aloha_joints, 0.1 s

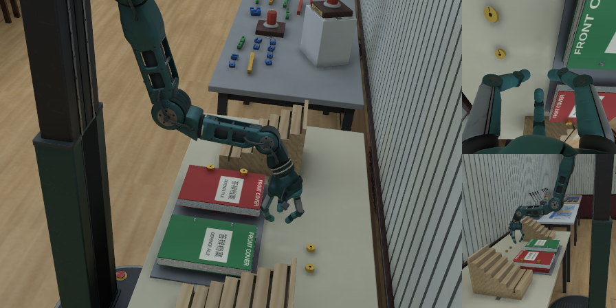R joints 1 9 77 -16 -51 -148, 486 -20 848, -2 7 -100, -90 43 4, 36, tips 0 -26 152, 23 13 152, -23 13 152. Torso joints 832. Base. Camera 484 -1265 1900, -10 82 -57, 99 16 6
[0.014, 0.156, 1.343, -0.285, -0.897, -2.580, 0.24, 0.000, -0.026, 0.152, 0.023, 0.013, 0.152, -0.023, 0.013, 0.152, 0.832, 0.000, 0.000, 0.000]

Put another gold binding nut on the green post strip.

[0.029, 0.165, 1.318, -0.225, -0.815, -2.780, 0.25, 0.000, -0.026, 0.152, 0.023, 0.013, 0.152, -0.023, 0.013, 0.152, 0.832, 0.000, 0.000, 0.000]
